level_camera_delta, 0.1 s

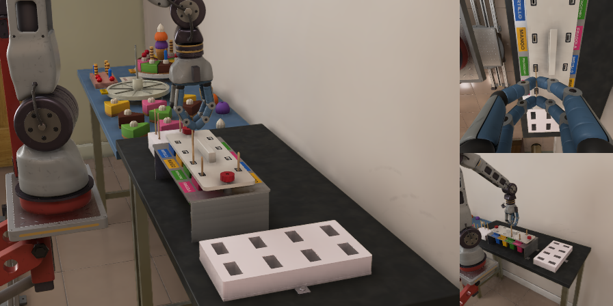R -87 473 1479, 2 100 -1, 95 -2 30, 0, tips 18 -5 145, 18 6 146, -18 4 145, -18 -5 145. Camera 698, 0 35 94, 100 1 0

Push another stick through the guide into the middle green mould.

R500529500500500500500t500522487i500468479m500469479r500530480
